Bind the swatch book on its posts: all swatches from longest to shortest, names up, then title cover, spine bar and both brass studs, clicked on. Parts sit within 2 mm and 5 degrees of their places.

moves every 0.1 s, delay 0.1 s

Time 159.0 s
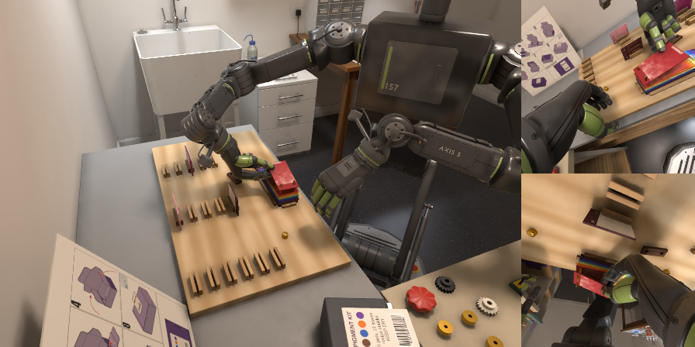C536 R507631429598520508479596518000t514540624i523554625m506553625r490543556l478542551e484595496 L541632399494599513591500541035t515478625i521429625m504428626r488427622l473425609e638596376

R501499501500500501500
hold
Rt500510496i499496498m499494497
Rt500503499i500498499m500498499
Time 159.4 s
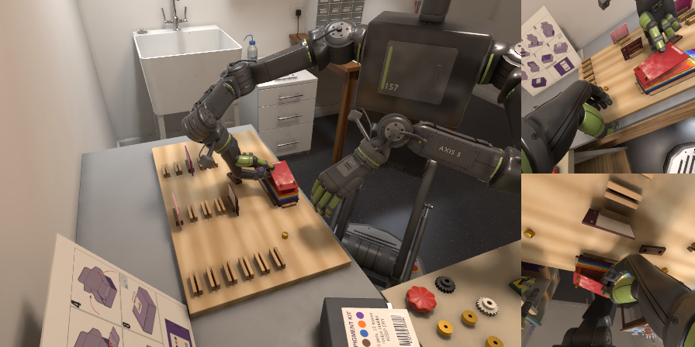C536 R507631429597521508478596518000t514540624i523554625m506553626r490543556l478542551e484595496 L541632399494599513591500541035t515478625i521429625m504428626r488427622l473425609e638596376

Rt500499500i500501500m500501500e499497500
Rt500497500i500503500m500503500
Rt500495500i500505500m500505500
Rt500494500i500507500m500508499r500498503l500499501
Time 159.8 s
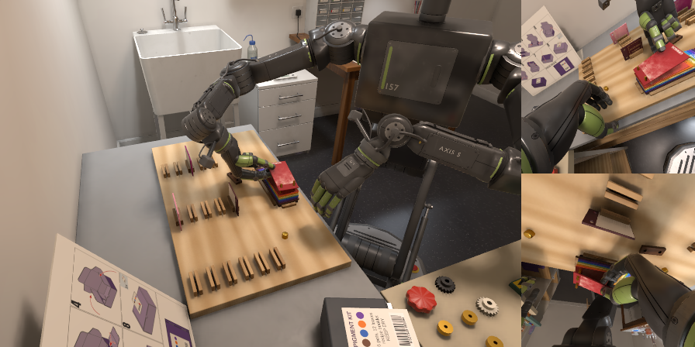C536 R507631429597521508478596518004t514537624i523556625m506556626r490543556l478542551e484594496 L541632399494599513591500541035t515478625i521429625m504428626r488427622l473425609e638597376

Ri500504500m500505500r500499503l501498505
Rt501498500r500498506l500499504
Rr500499503l500499503
Rr500500502l500500502e499497499
